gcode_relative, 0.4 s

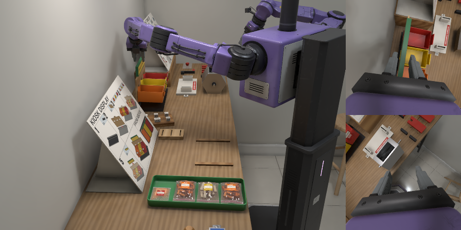R 468 -289 273, 50 4 -86, 8 -100 0, 64. L 731 210 235, 39 -33 -86, -69 -72 -4, 32. Base. Camera -677 1158 725, 70 -57 -43, -64 -76 -3

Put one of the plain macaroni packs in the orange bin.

T2 G91 G1 X-4.2 Y3.2 Z51.6
